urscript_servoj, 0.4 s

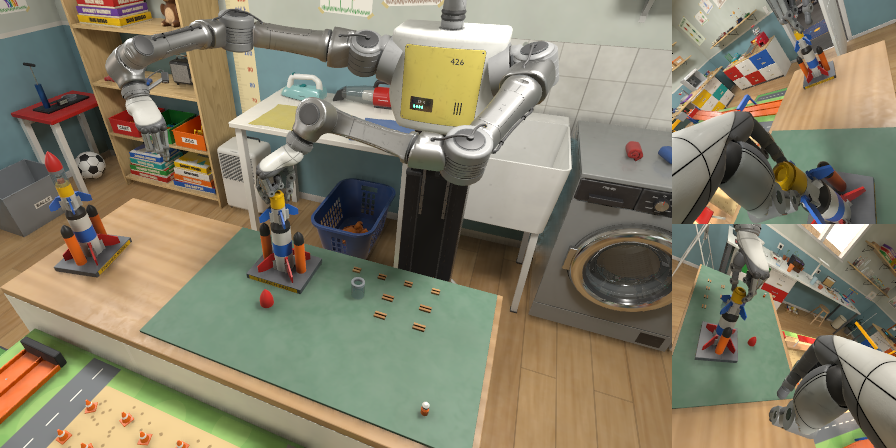R joints 64 91 -63 70 133 -74 -65, 588 -618 327, 0 0 -100, 57 82 0, 4, tips 16 36 134, 17 65 136, 6 47 80, -11 43 71. L joints 78 2 -67 86 46 -72 49, 567 -298 257, 0 0 -100, -65 76 1, 17, tips 15 -28 134, 17 -74 135, 7 -48 67, -11 -47 60. Torso joints 856. Base. Camera 1328 197 830, -74 -32 -59, -39 92 -1
servoj([1.1200, 1.5967, -1.1035, 1.2254, 2.3194, -1.2837, -1.1378]) # right
rq_move(246) # right
set_thumb([0.016, 0.036, 0.134]) # right
set_index([0.017, 0.065, 0.136]) # right
set_middle([0.006, 0.047, 0.080]) # right
set_ring([-0.011, 0.043, 0.071]) # right
servoj([1.3548, 0.0281, -1.1670, 1.5043, 0.8040, -1.2653, 0.8507]) # left
rq_move(212) # left
set_thumb([0.015, -0.028, 0.134]) # left
set_index([0.017, -0.074, 0.135]) # left
set_middle([0.007, -0.048, 0.067]) # left
set_ring([-0.011, -0.047, 0.060]) # left
set_torso([0.856])
set_base([0.000, 0.000, 0.0000])

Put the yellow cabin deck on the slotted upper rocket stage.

servoj([1.3493, 0.0306, -1.1716, 1.5082, 0.7962, -1.2566, 0.8448]) # left
rq_move(250) # left
set_thumb([0.016, -0.040, 0.132]) # left
set_index([0.018, -0.062, 0.132]) # left
set_middle([0.007, -0.048, 0.068]) # left
set_ring([-0.011, -0.046, 0.061]) # left
set_base([0.000, 0.000, 0.0001])
